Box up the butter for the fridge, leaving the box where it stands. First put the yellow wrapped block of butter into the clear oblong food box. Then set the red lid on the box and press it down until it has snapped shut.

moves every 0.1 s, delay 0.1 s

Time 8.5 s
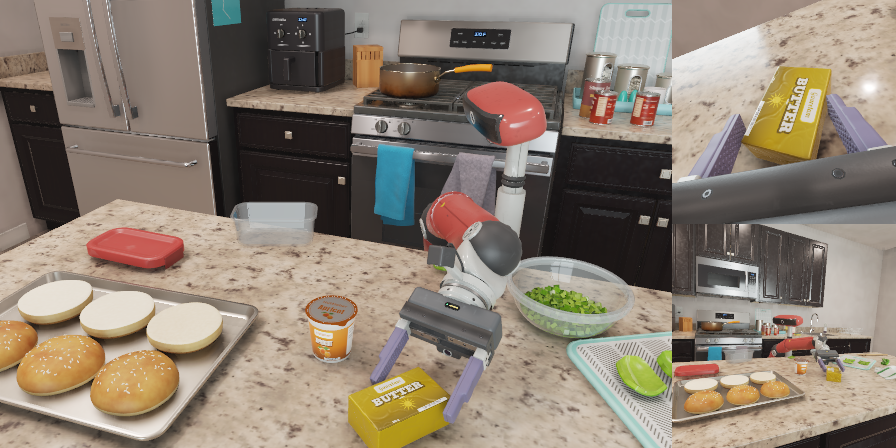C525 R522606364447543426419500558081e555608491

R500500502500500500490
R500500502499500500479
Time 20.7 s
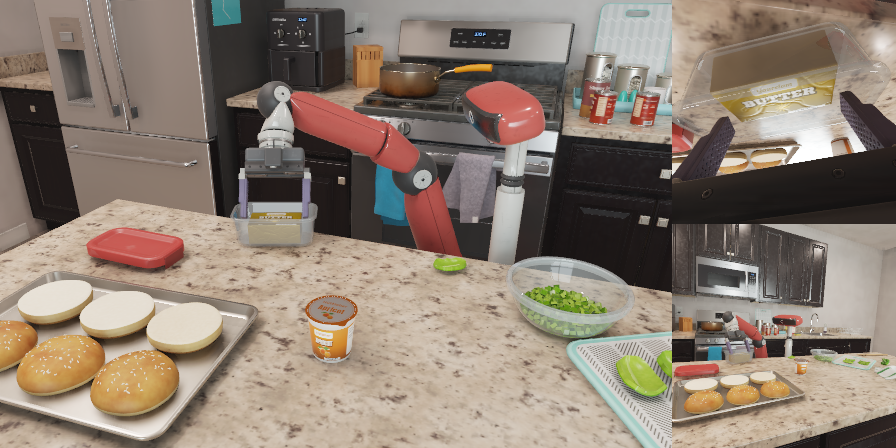C525 R471599481500582443600501501105e543597533

R487471495511492528500
R484477493515489534500
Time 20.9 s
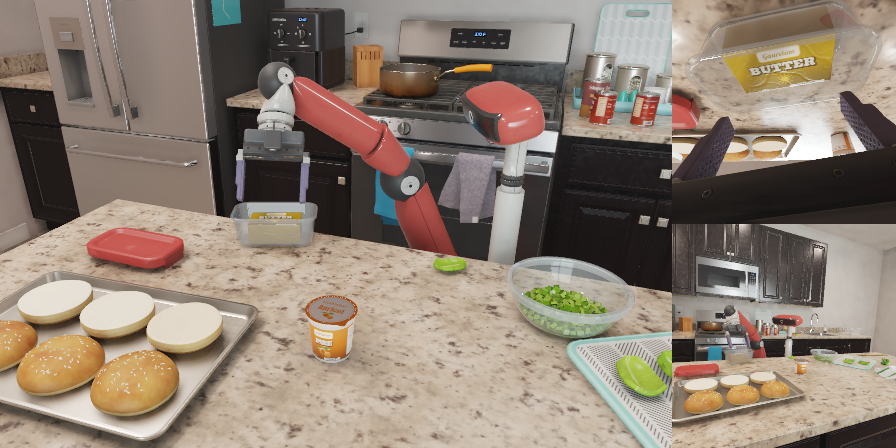C525 R470591480493584447599511504105e537600530

R481481493518487534500
R478486493521486531500
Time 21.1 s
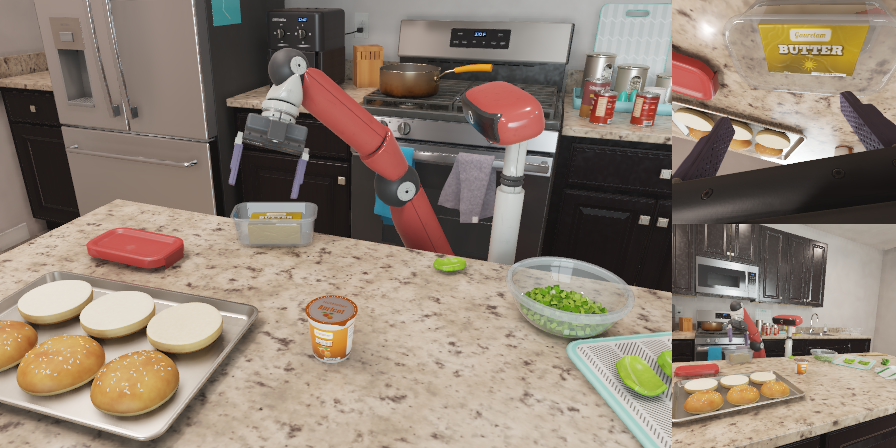C525 R466586479475586455593534514105e535601526

R476491491523485529500
R475495490525485527500
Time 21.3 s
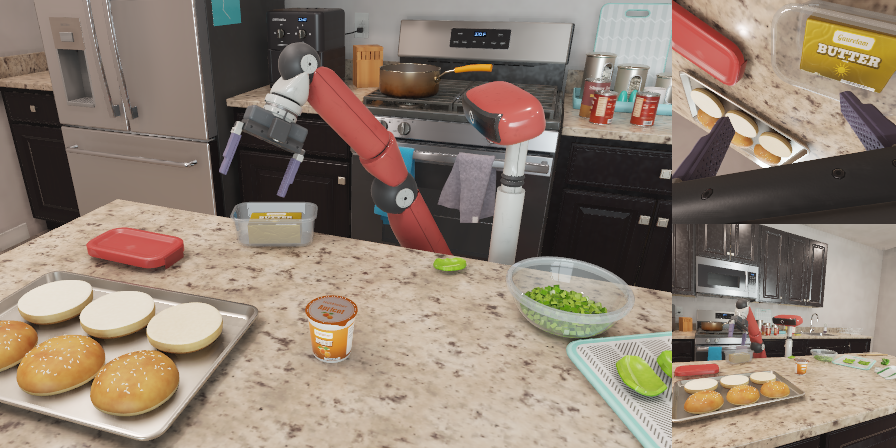C525 R463584478463585462584548526105e531604520

R475496490527485525505
R472501487530486523500
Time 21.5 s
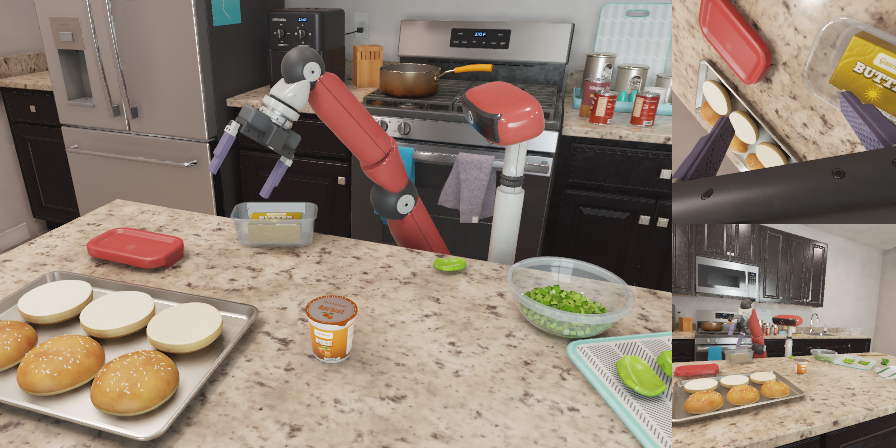C525 R455582475446580475564559549105e533604517

R469508484532486520500
R467515483534487517500
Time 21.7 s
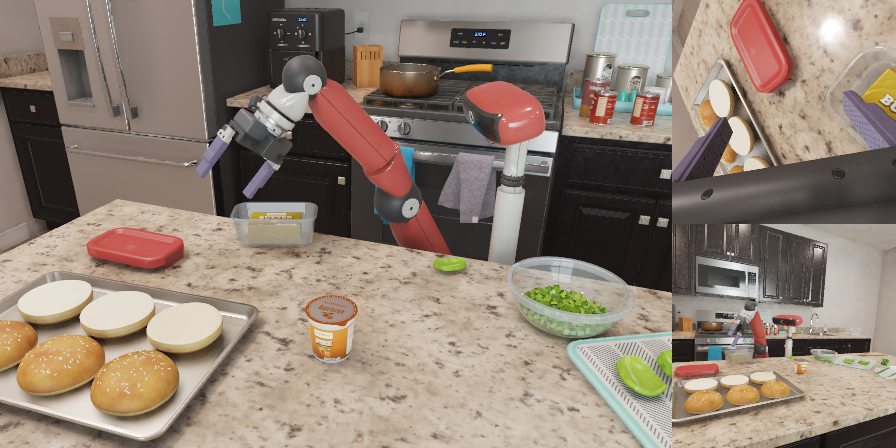C525 R449582472435575486548555568110e534605513

R466522482535488516500
R469525481532490514500
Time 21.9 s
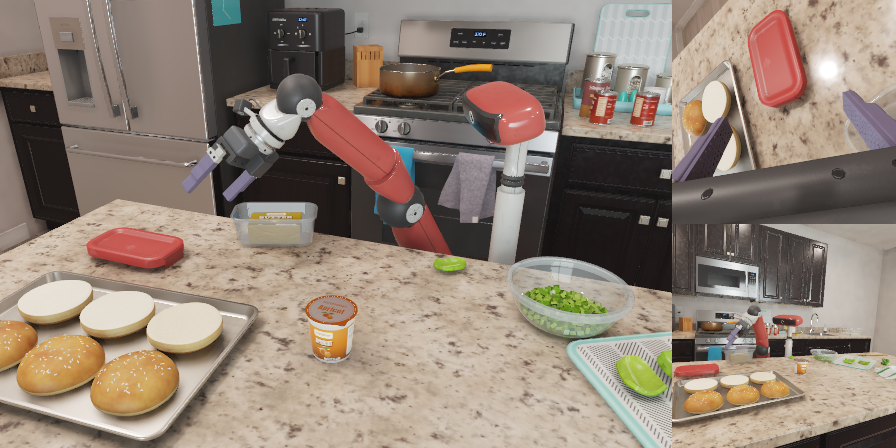C525 R442586468427568497534540585110e535606508

R475523483528492511500
R481518487521495508500
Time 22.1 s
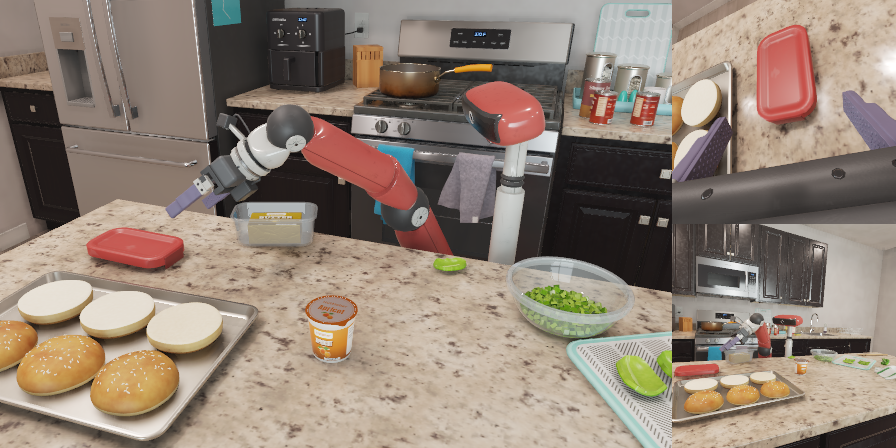C525 R435591464420559507524521595110e537606506

R488512492513497505500
R495505498506499503500
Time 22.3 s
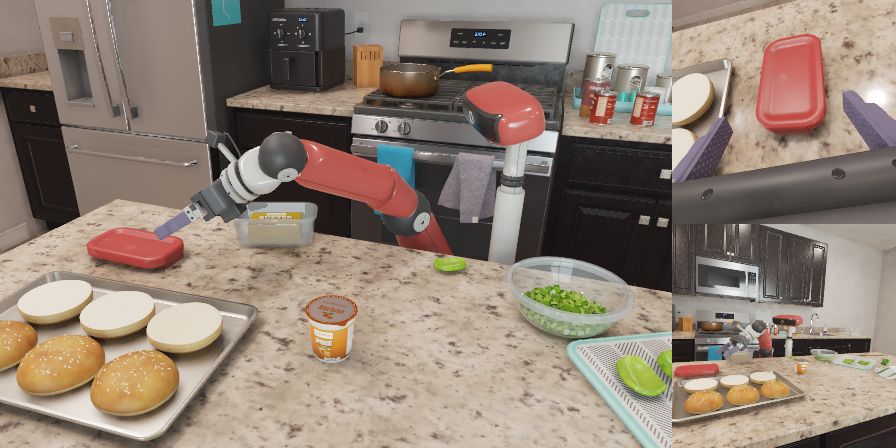C525 R430595461416553513519505598110e537608502

hold
R502499501500500500500
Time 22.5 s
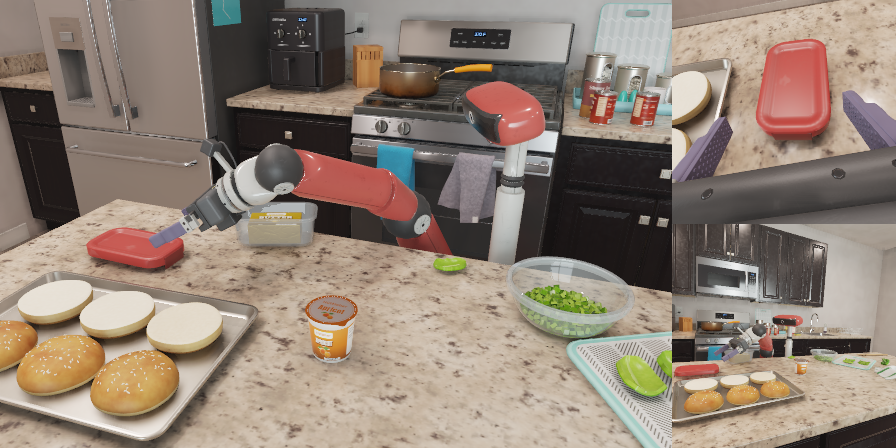C525 R428597460415550515518501598110e537608502

R501499501
hold
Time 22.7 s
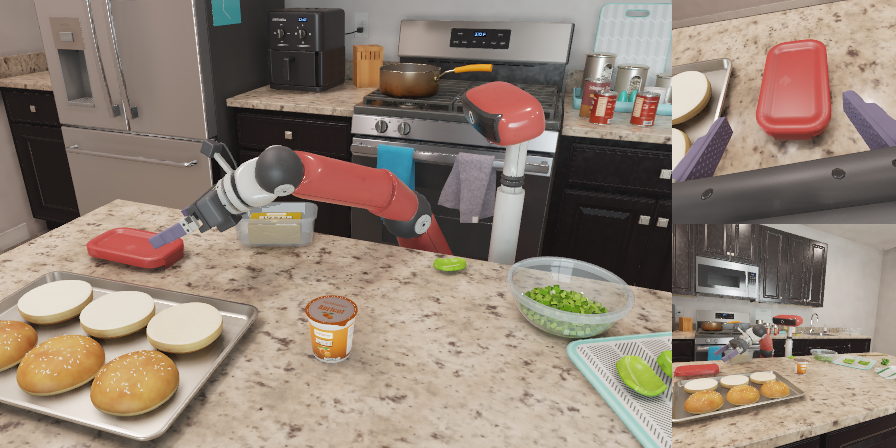C525 R428597460415550515518500598110e537608502

hold
R499503503500500499500
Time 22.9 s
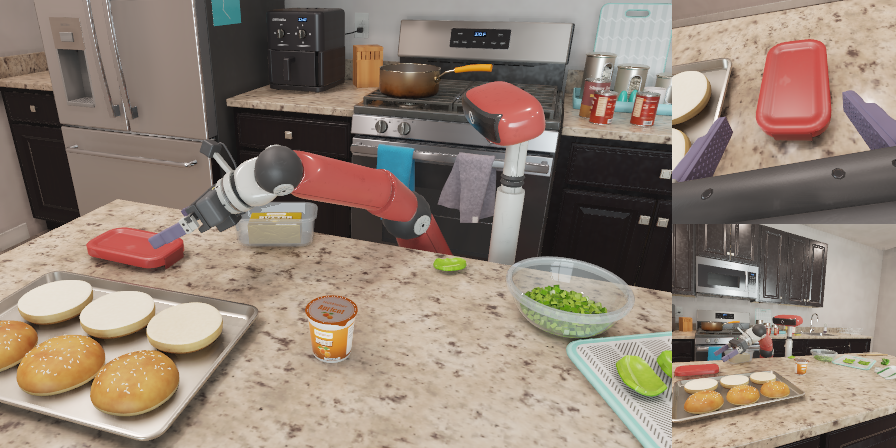C525 R428597460415550516518500598110e537608501

R495507506499500498500
R489513507499500497500
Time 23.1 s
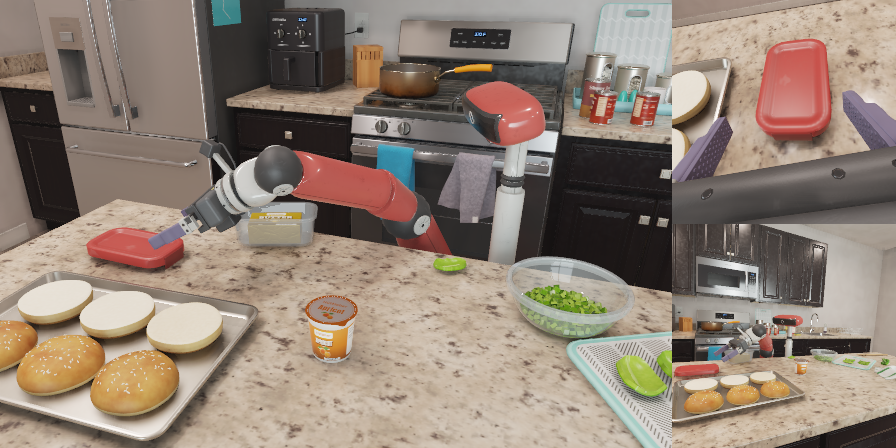C525 R428597460415550515518500598110e537608502

R486517508499500497500
R485519507500500498500
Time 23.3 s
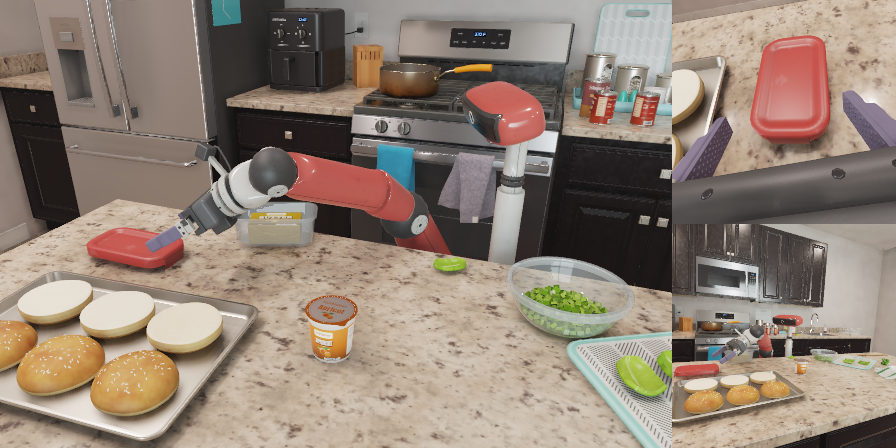C525 R425600462416553515518500598110e535609502

R488518505
R491514502e497504496
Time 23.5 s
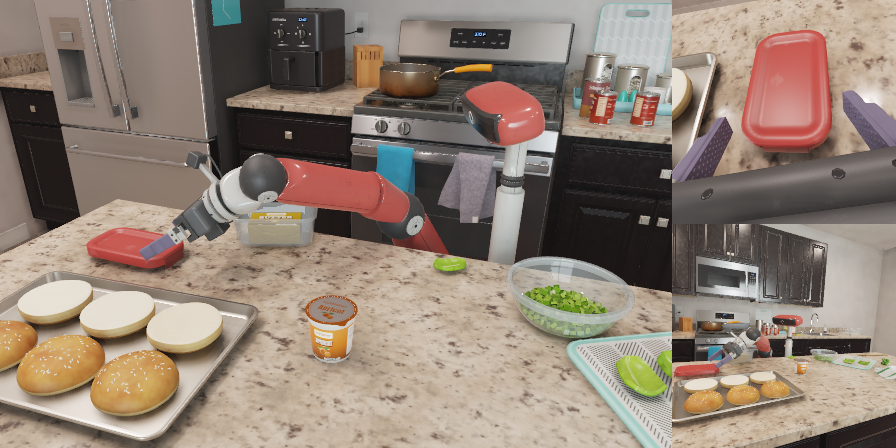C525 R422605463417554515518500598110e534609503

R494510502e498504496
R497505501e498503497
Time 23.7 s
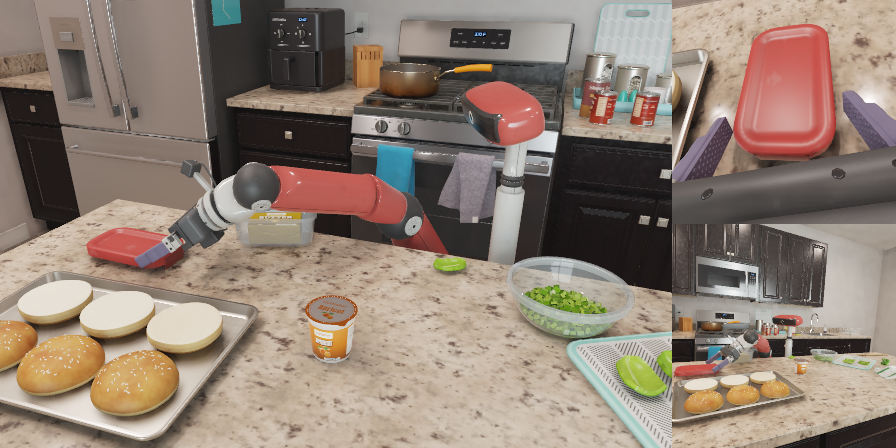C525 R419608464417554515518500598110e533609503

hold
hold
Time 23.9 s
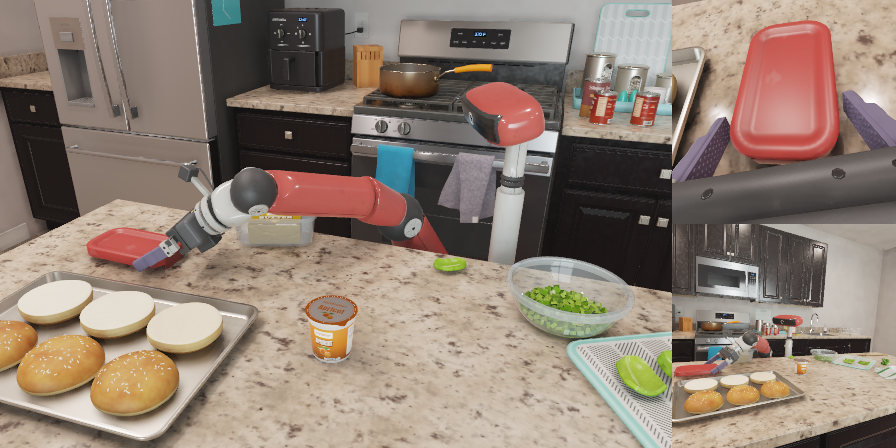C525 R418610464417554515518500598110e533610502

R502499501500500500468
hold
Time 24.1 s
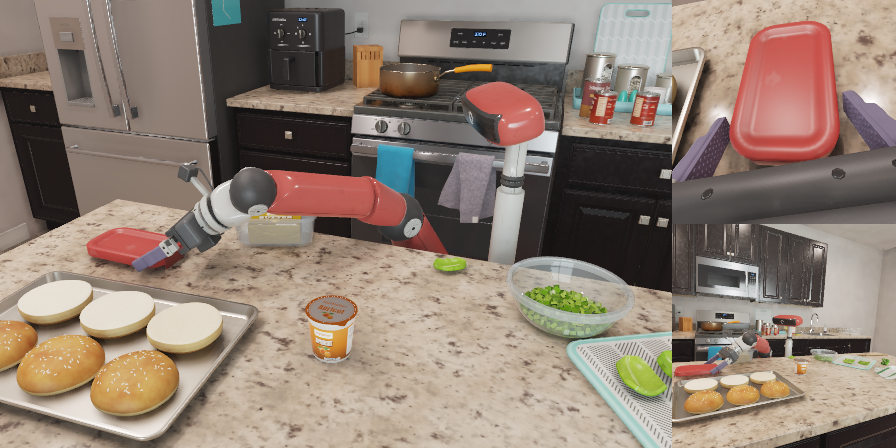C525 R418610464417554515518500598110e533610502

hold
hold
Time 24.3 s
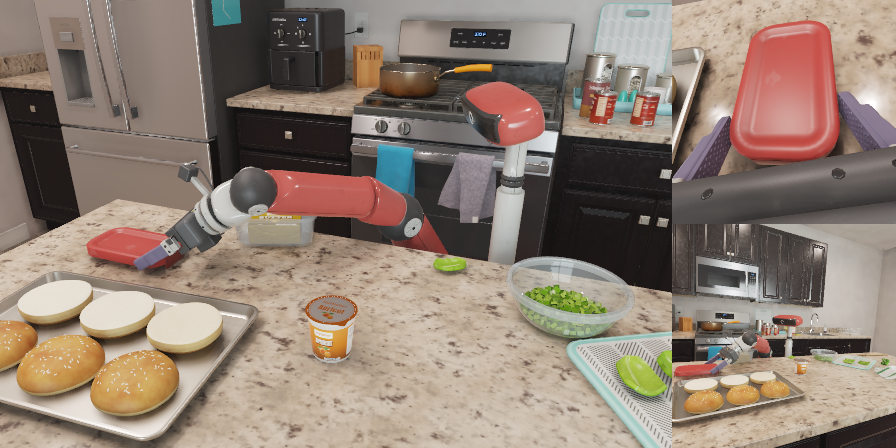C525 R418610464417554515518500598101e533609502

hold
hold
R504491502
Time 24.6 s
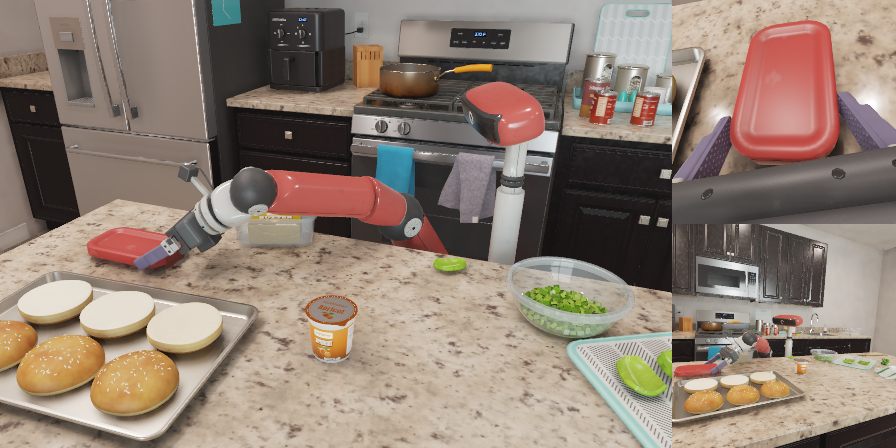C525 R418610464417554515518500598101e533609502

R509482503500499500500
R519471506499496501500
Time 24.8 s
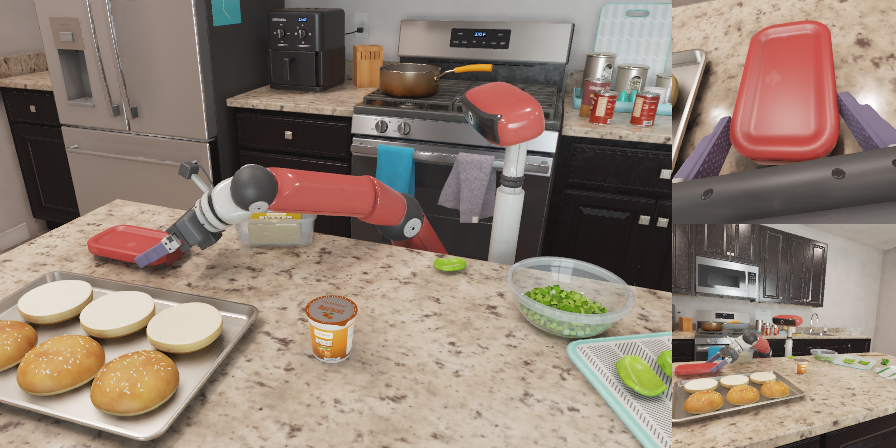C525 R419608464417554515518500598101e533610502

R528464509500494502500
R537461512500493503500
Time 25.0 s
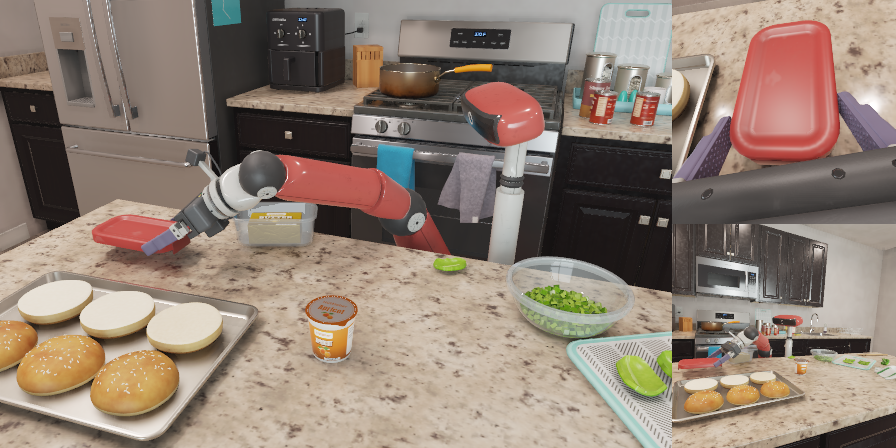C525 R422603465417554513515500599101e535608504

R542466512499493504500
R547472514499494503500
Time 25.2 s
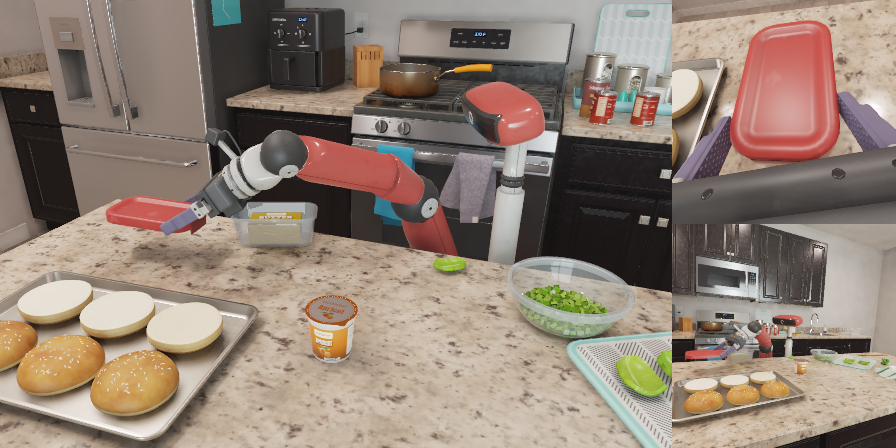C525 R429595467415552509510500599101e542603510

R550479516500495502500
R551486517500494502500
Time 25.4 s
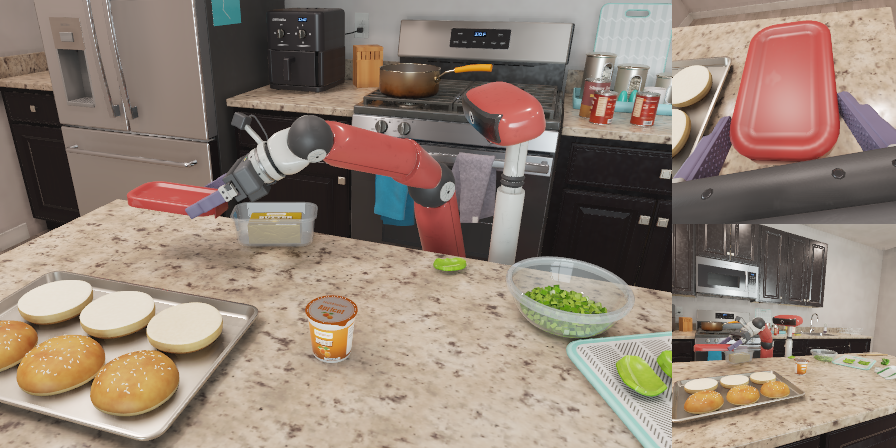C525 R442588471413549503504501600101e551597517

R552492518501493501500
R552497519501493501500
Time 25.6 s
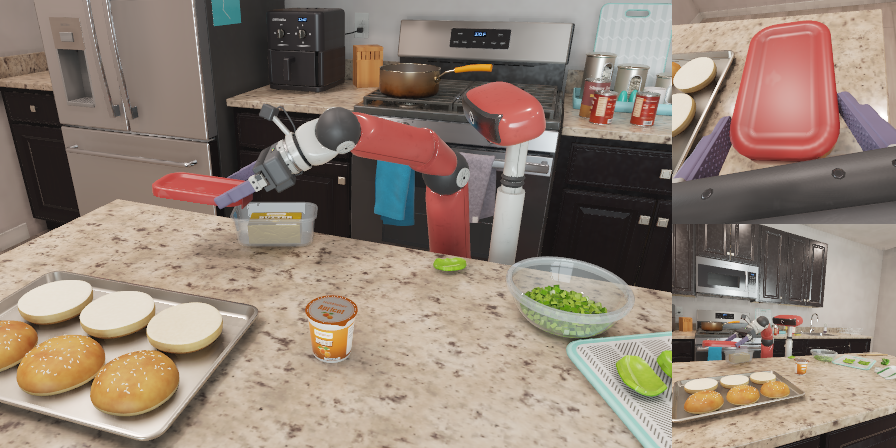C525 R453585475412548499499501600101e561594527

R552502518501492501500
R549506518501492501500
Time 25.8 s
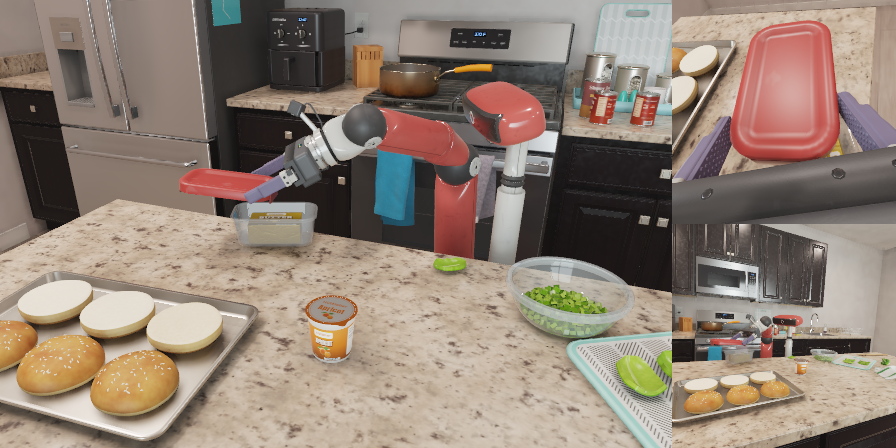C525 R465585478412547495494500600101e569592538

R544509517502492502500e525505547
R533509513501493502500e517506538
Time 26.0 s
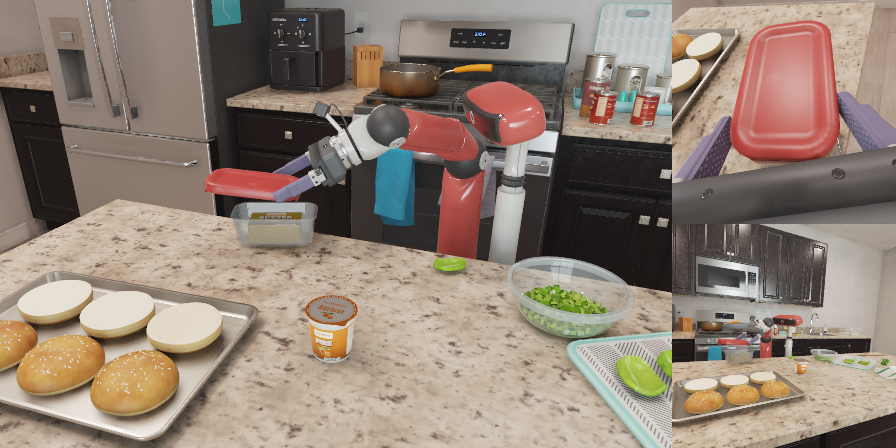C525 R475587482412546490488499599101e576593549

R522508508500495501500
R511504504
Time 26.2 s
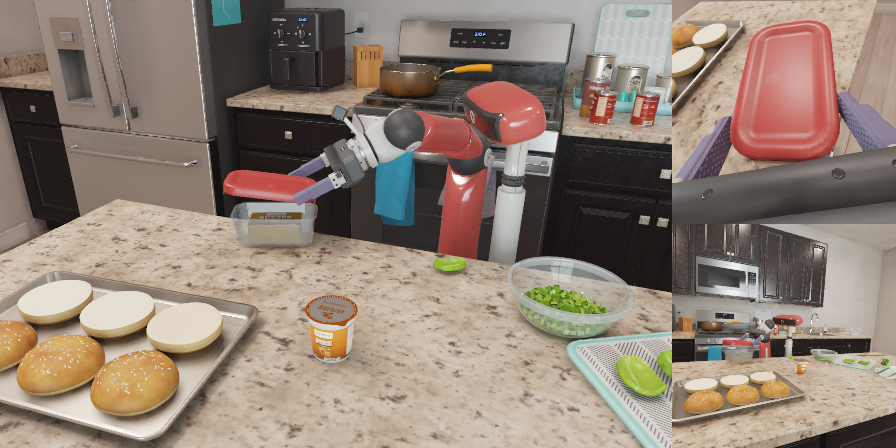C525 R481589485411544485483498598101e580594558

hold
R500500501500500500500
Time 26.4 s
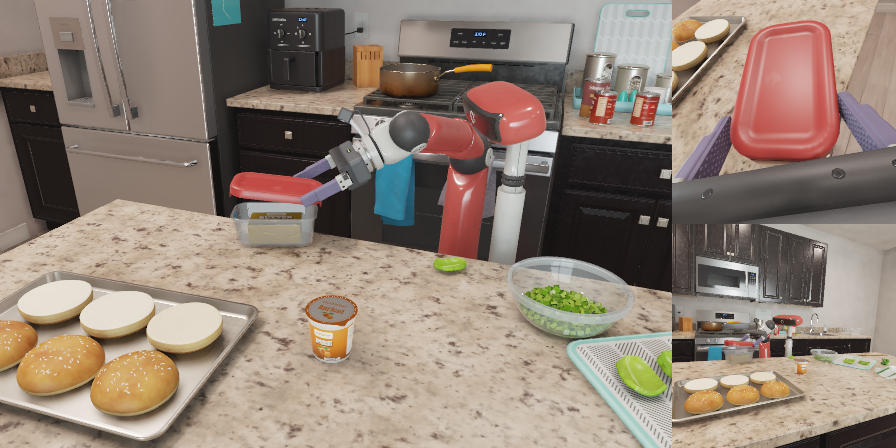C525 R483589485412544484482498598101e582595561

hold
hold
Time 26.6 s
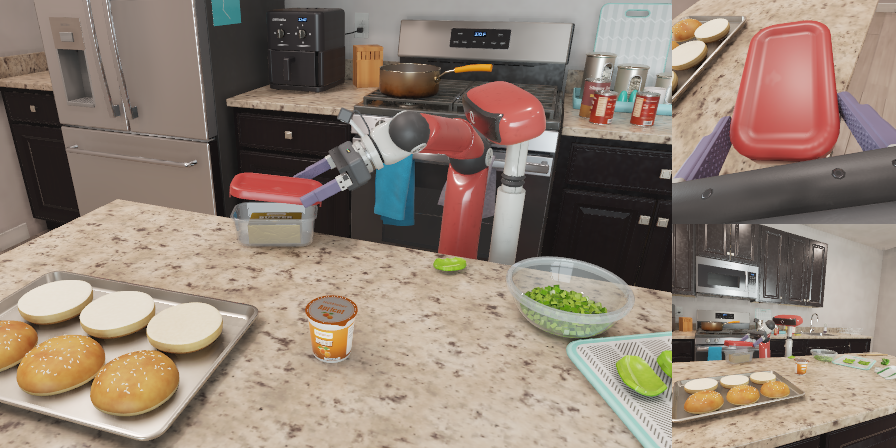C525 R483590485412544484482498598101e582595561

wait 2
R500499501
R499499501
hold
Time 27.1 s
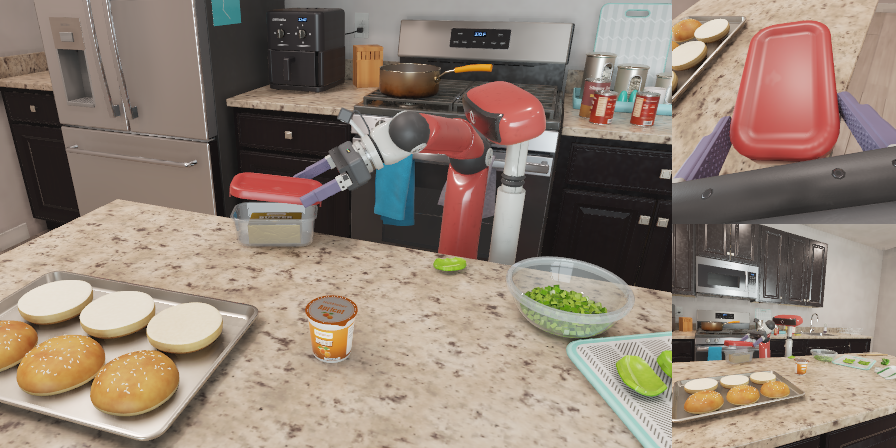C525 R483590485412544484482498598101e582595561

R500499501
hold
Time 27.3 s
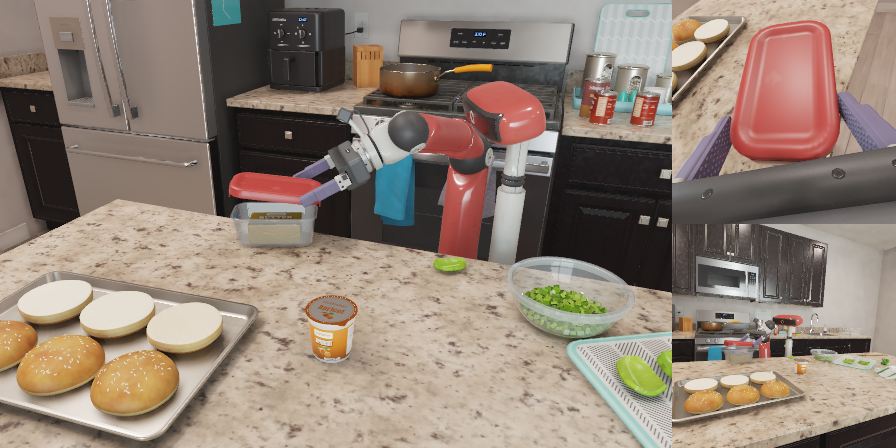C525 R483590485412544484482498598101e582595561

hold
R501509501497500500500
R500518501495500500500
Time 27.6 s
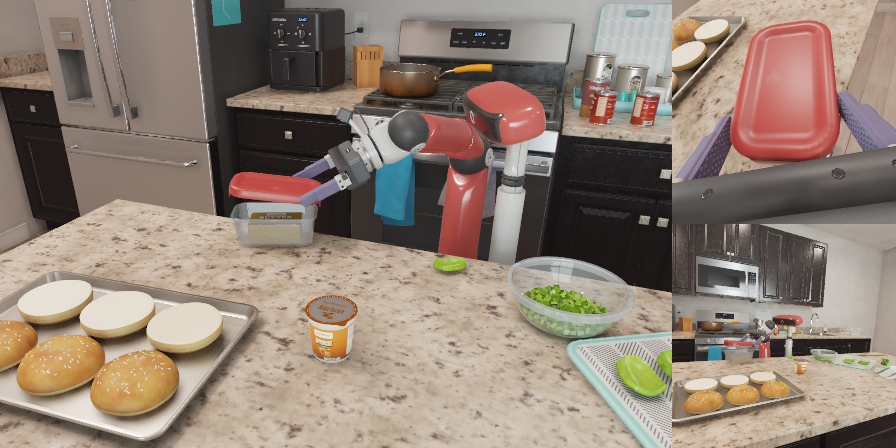C525 R483590485412544484482498598101e582595561

R497514502496500501500
R494505501498500500500
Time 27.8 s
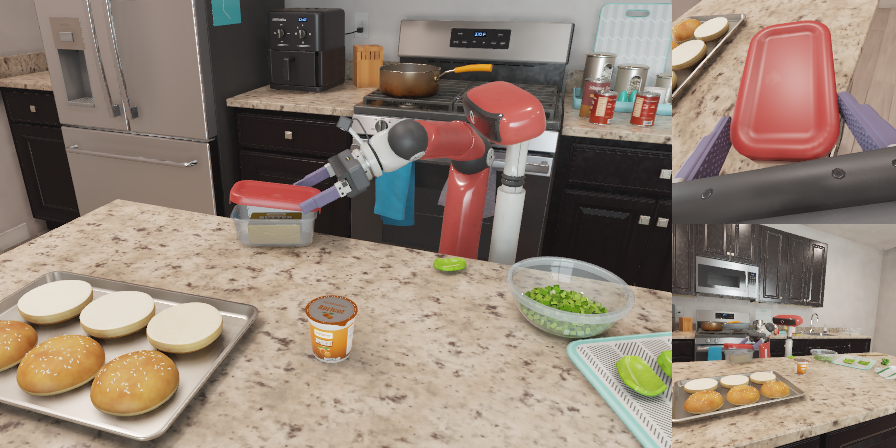C525 R483594485411543483482502598101e583595562

R495502501498499495500
R497503501497499492500
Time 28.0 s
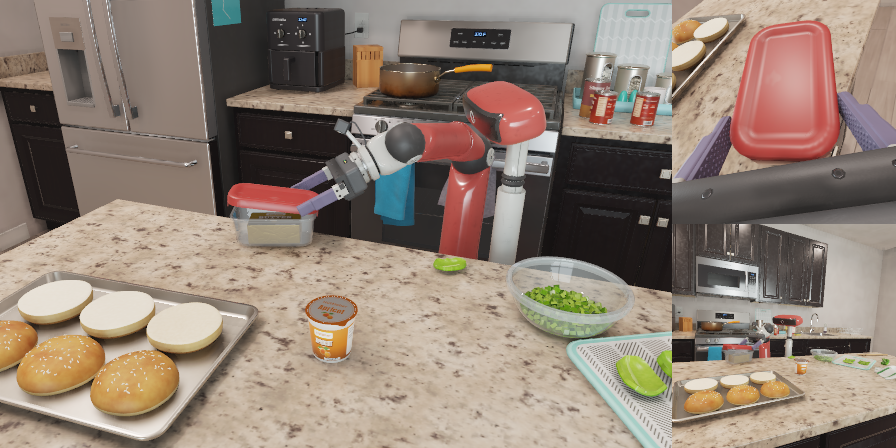C525 R481595485412544482482503598101e583595562

R499503501497500492500
R500504500497500494500
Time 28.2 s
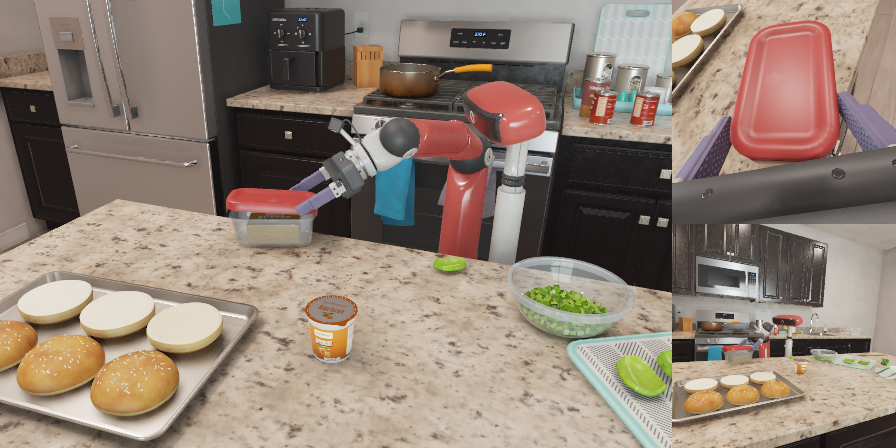C525 R481595485414548480481506598101e582595562

R500502498498500497500
R500500496500500499500
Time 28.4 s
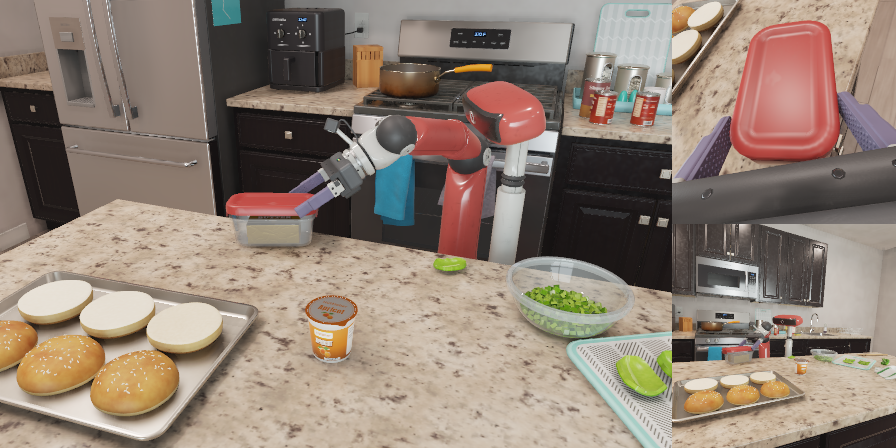C525 R481597485417552479482510598101e581595561

R501501496503500500500
R501502497505500500500
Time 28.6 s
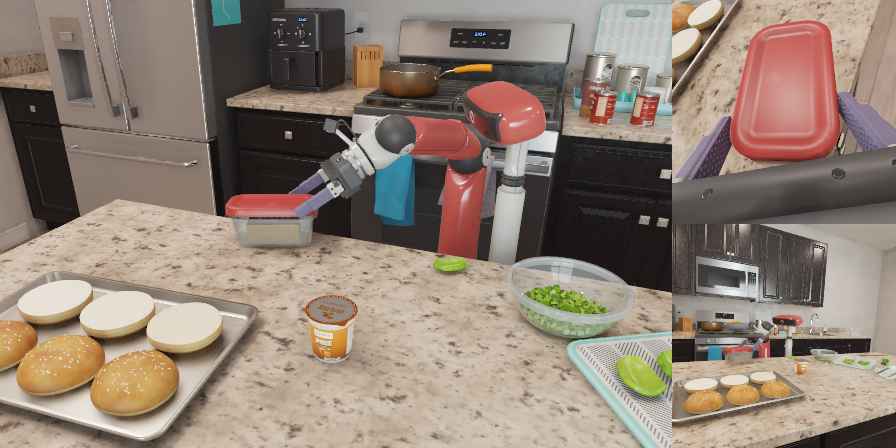C525 R481597484417553480482509598101e580595560

R500503498506500500500
R500503499506499500500
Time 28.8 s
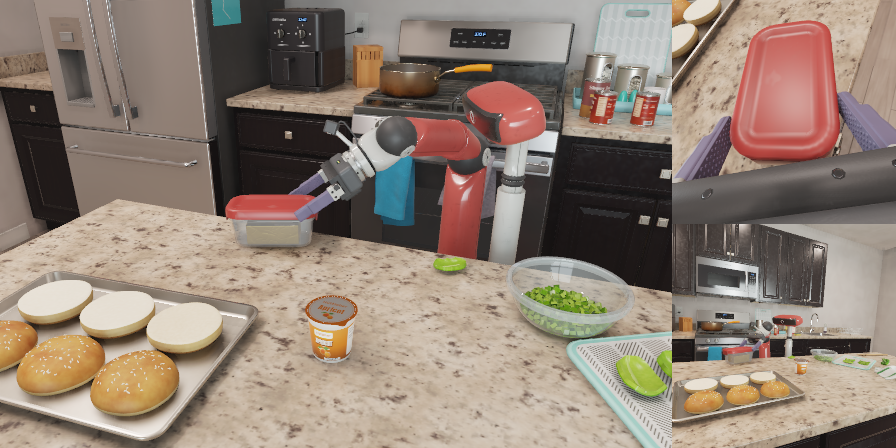C525 R481597483417554482482505598101e580594559

R500504499504499500500
R501504500
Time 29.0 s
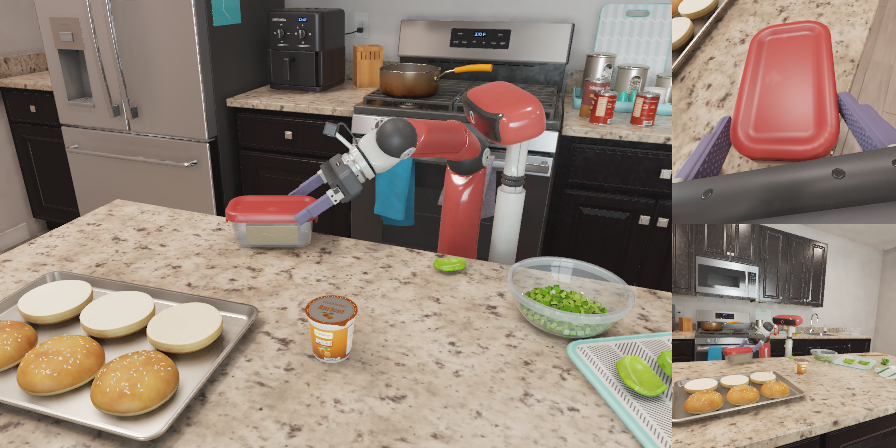C525 R481598483417554484482501598101e579594558

hold
R501500501
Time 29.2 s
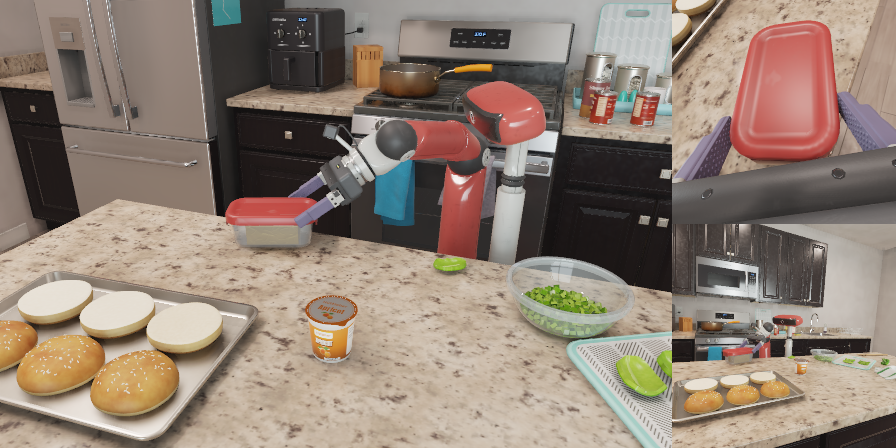C525 R481599483417554485482500598101e579594558

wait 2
R500500501500500500510
hold
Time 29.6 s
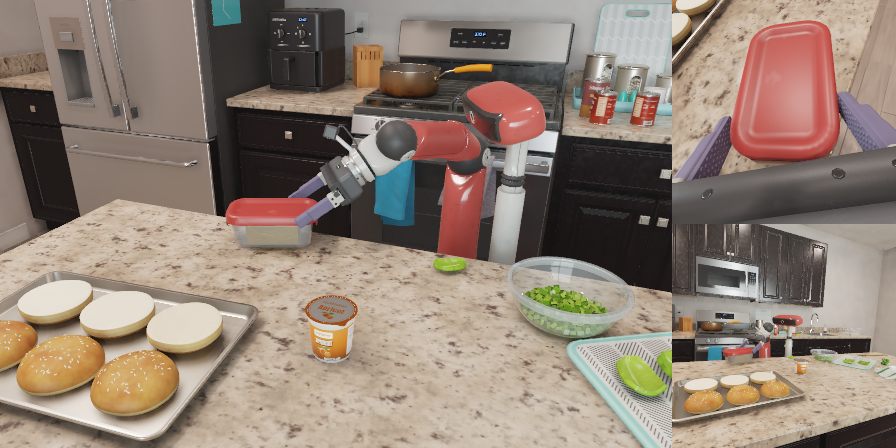C525 R481599483417554485482500598101e579594558

hold
R501499501
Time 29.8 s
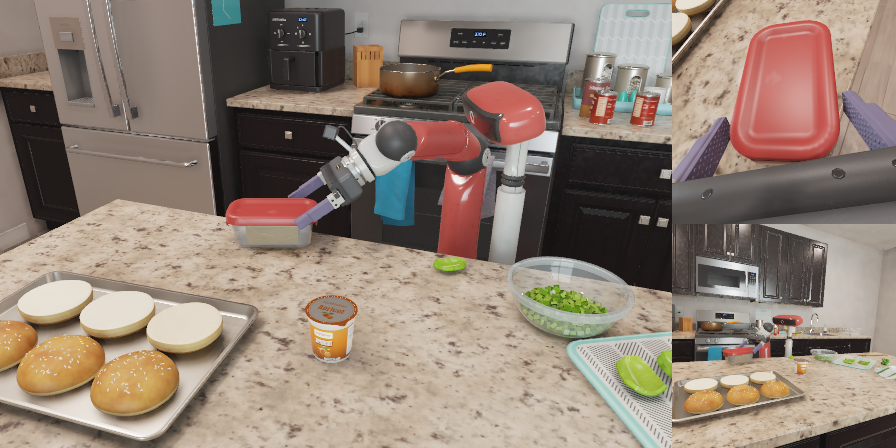C525 R481599483417554485482500598109e579594558

R500496501
R500490500500500499500
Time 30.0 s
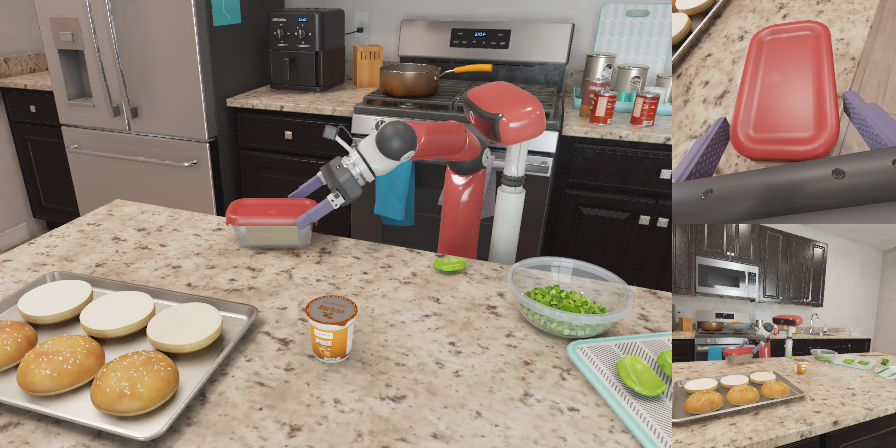C525 R481599483417554485482500598110e579594558

R498485500501500496500
R495482501501499493500
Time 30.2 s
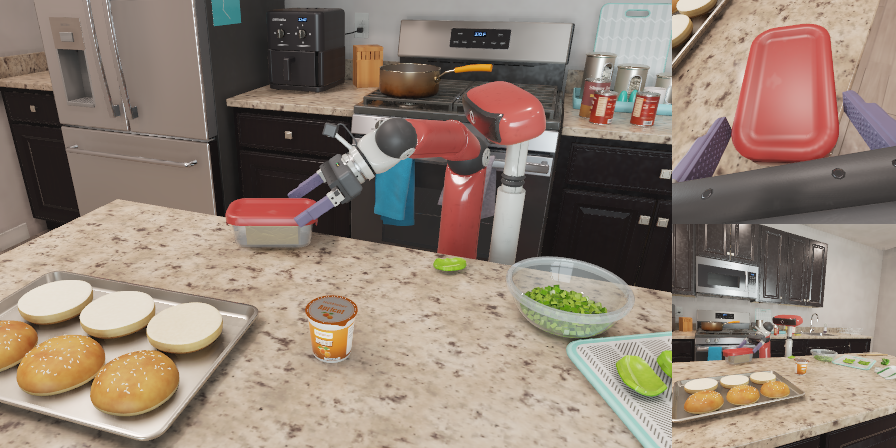C525 R481597483418555485482500598110e579594557

R491484502502499490475
R487489501503498488500
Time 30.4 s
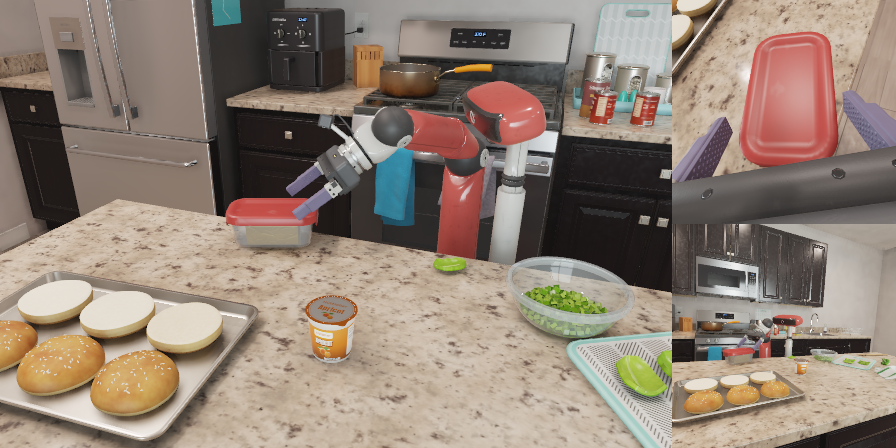C525 R480595483420558485481500598110e577593554

R483496500503498486460
R482500501503498485465
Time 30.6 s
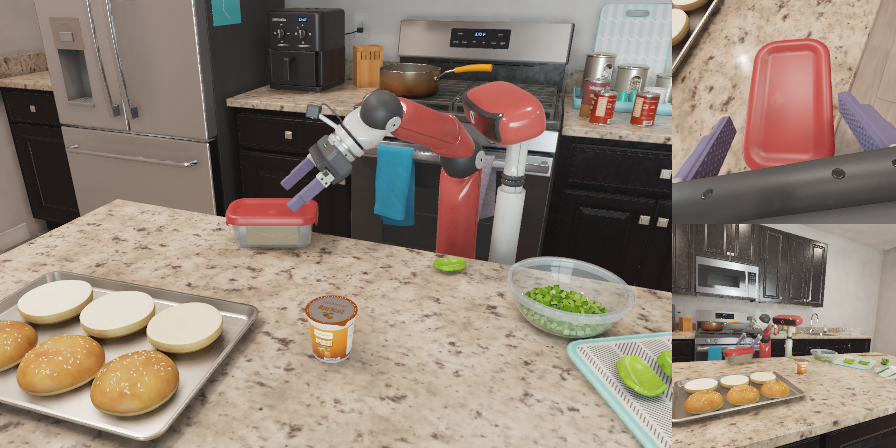C525 R477591483427567485480499598095e573592548

R485503500503498486460
R488506500502499489470
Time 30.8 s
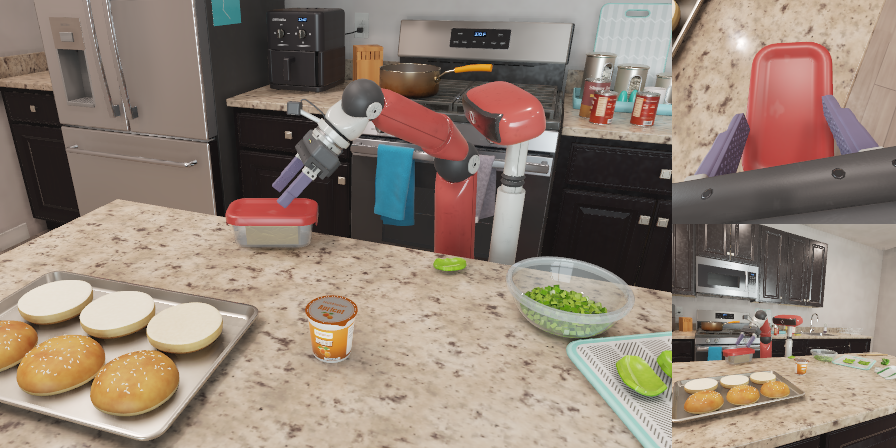C525 R473591483435575486478500598066e568592539

R493508501501500493500
R497509502
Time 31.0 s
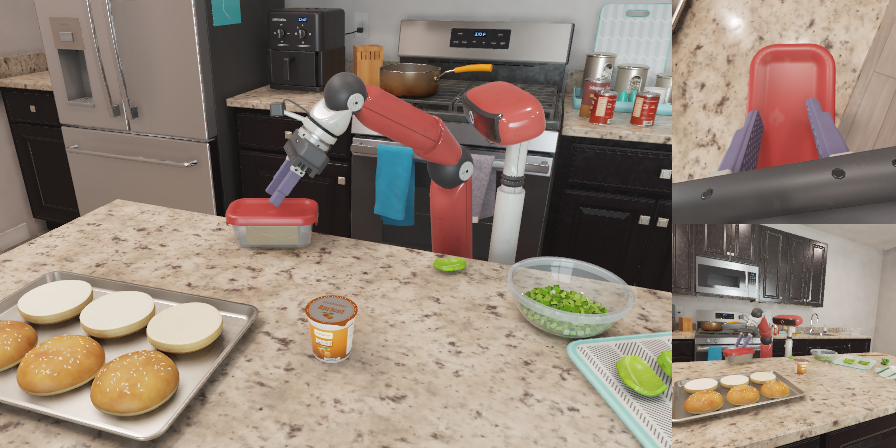C525 R470593482442580487477500597037e563593533

R500508502
R501508501
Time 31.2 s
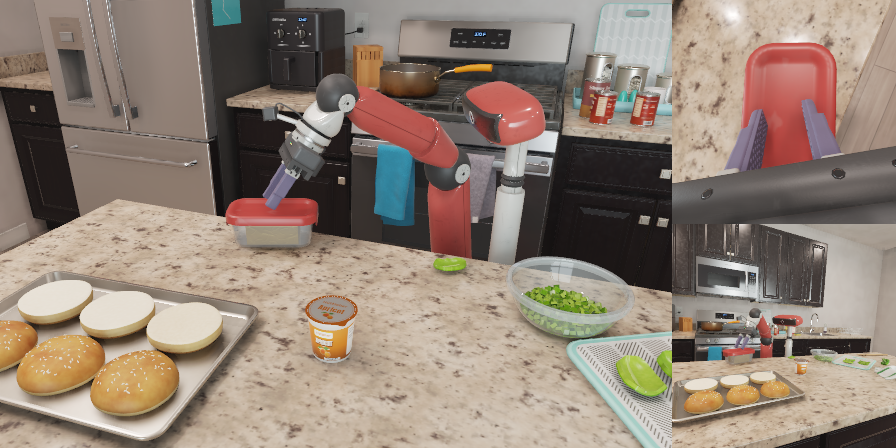C525 R469595483444582487477500597036e563593532

R501506500
R501507500
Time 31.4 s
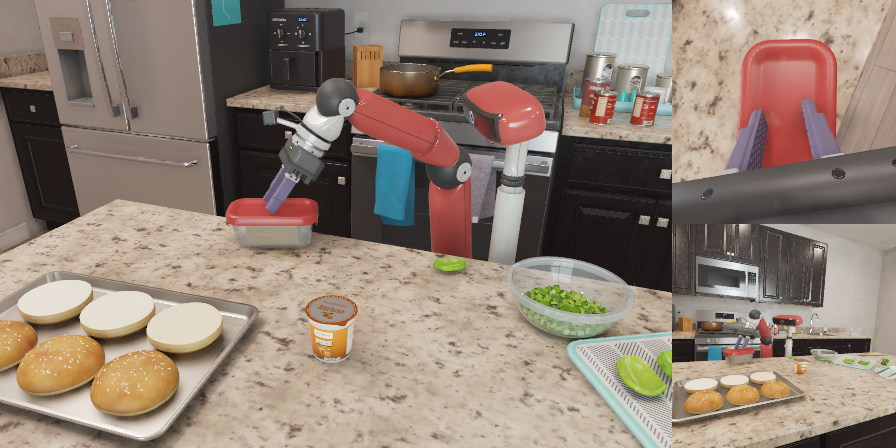C525 R469596483444582487477500597036e563593533

R501508500
hold
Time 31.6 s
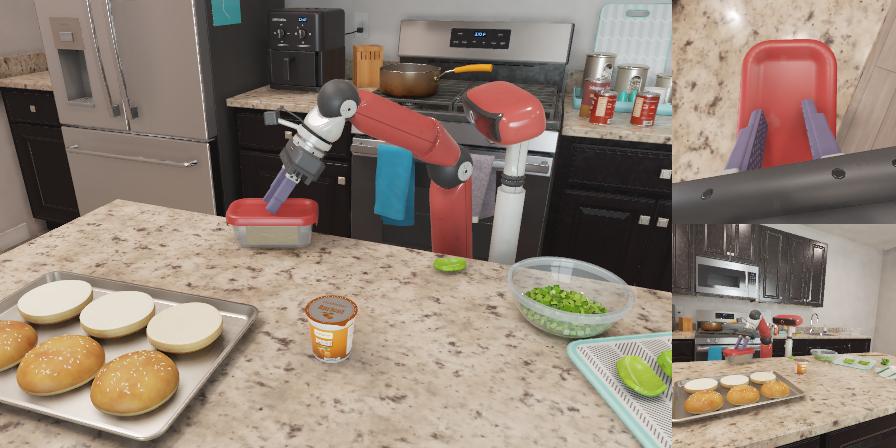C525 R469597483443581487478500597036e564593534

hold
R501501500
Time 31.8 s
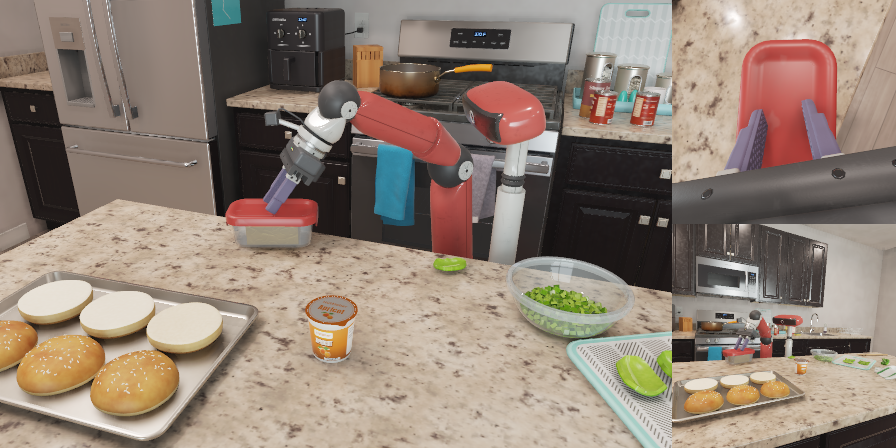C525 R469597483443581487478500597036e564593534

R502493500501500498525
R507482503
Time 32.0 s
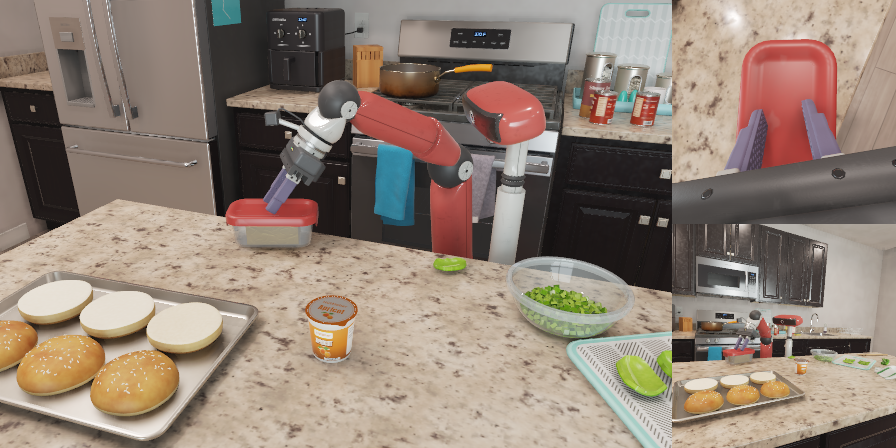C525 R469597483443581487478500597036e564593534

R514472509500500500540
R523471515
